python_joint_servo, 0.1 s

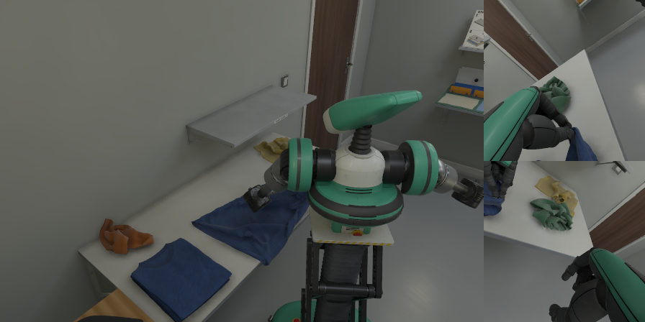R joints 17 59 -32 114 51 -49 9, 461 -217 150, 7 3 -100, 87 49 8, 25, tips 15 19 124, 15 75 126, 6 44 74, -10 41 66, -21 39 60. L joints 19 32 -45 106 10 -48 32, 485 56 101, 23 -10 -97, -89 38 -25, 0, tips 15 -41 126, 16 -54 126, 6 -45 63, -10 -43 56, -22 -42 51. Torso joints 377. Base. Camera -1039 305 1170, 84 8 -53, 8 -100 -2
right.servo_j([0.299, 1.028, -0.567, 1.982, 0.886, -0.861, 0.160])
right.gripper.move(0.025)
right.move_thumb(0.015, 0.019, 0.124)
right.move_index(0.015, 0.075, 0.126)
right.move_middle(0.006, 0.044, 0.074)
right.move_ring(-0.010, 0.041, 0.066)
right.move_little(-0.021, 0.039, 0.060)
left.servo_j([0.328, 0.554, -0.789, 1.845, 0.182, -0.840, 0.558])
left.gripper.move(0.000)
left.move_thumb(0.015, -0.041, 0.126)
left.move_index(0.016, -0.054, 0.126)
left.move_middle(0.006, -0.045, 0.063)
left.move_ring(-0.010, -0.043, 0.056)
left.move_little(-0.022, -0.042, 0.051)
torso.move(0.377)
base.move(0.000, 0.000, 0.000)

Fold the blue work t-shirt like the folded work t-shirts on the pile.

right.servo_j([0.299, 1.029, -0.567, 1.981, 0.887, -0.861, 0.159])
right.move_thumb(0.015, 0.018, 0.124)
right.move_ring(-0.010, 0.041, 0.065)
right.move_little(-0.021, 0.039, 0.059)
left.servo_j([0.338, 0.493, -0.808, 1.694, 0.150, -0.735, 0.546])
left.move_thumb(0.018, -0.067, 0.116)
left.move_index(0.021, -0.029, 0.115)
left.move_ring(-0.010, -0.043, 0.055)
left.move_little(-0.021, -0.041, 0.051)
